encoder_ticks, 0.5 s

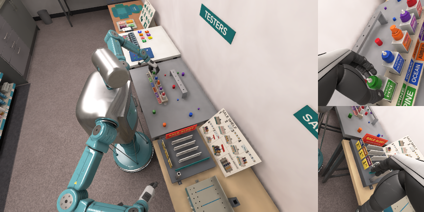R joints 124 116 -114 108 113 -80 -67, 279 -484 188, 0 0 -100, 51 86 0, 96, tips 15 -12 123, 21 106 124, 4 106 125. L joints 66 119 -103 109 -41 19 116, 246 554 100, 1 0 -100, -98 20 -1, 35, tips 15 -22 124, 24 -72 126, 6 -72 125. Torso joints 343. Base. Camera 355 -535 1114, -4 56 -83, 100 4 -2
3460,3364,753,3271,3334,1133,1285,96,15,-12,123,21,106,124,4,106,125,2799,3404,878,3293,1579,2268,3363,35,15,-22,124,24,-72,126,6,-72,125,343,0,0,2048

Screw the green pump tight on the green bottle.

3460,3364,755,3272,3334,1132,1286,96,15,-12,123,21,106,124,4,106,125,2350,3418,1116,3463,1849,1815,3551,35,15,-21,125,24,-73,126,6,-72,125,342,0,0,2048
